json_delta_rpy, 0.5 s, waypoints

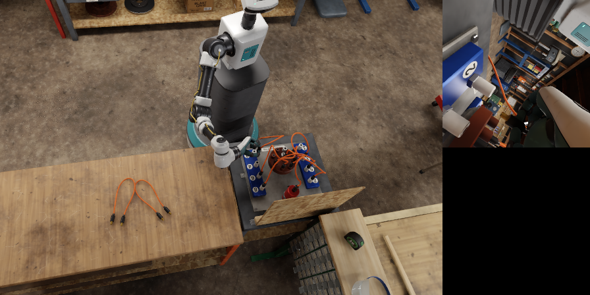R 560 -184 988, 56 81 -19, -83 55 -7, 2, tips 18 36 105, 18 61 107, 7 45 62, -10 43 56, -22 42 51. Base. Camera 1023 -812 2387, -35 29 -89, 47 88 10

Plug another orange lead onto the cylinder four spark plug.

{"arm": {"position": {"x": 34.2, "y": -0.2, "z": -19.5}, "rotation": {"roll": 0.0, "pitch": 0.6, "yaw": -0.5}, "grip": 0.00, "thumb": {"thumb_x": 2.9, "thumb_y": 25.3, "thumb_z": -15.7}, "index": {"index_x": 7.9, "index_y": -29.8, "index_z": -28.1}, "middle": {"middle_x": 0.0, "middle_y": -0.7, "middle_z": 0.8}, "ring": {"ring_x": -0.1, "ring_y": 0.2, "ring_z": -0.1}, "little": {"little_x": 0.5, "little_y": -0.4, "little_z": 0.3}}, "base": {"forward": -0.3, "left": -0.3, "turn_left": 0.0}}
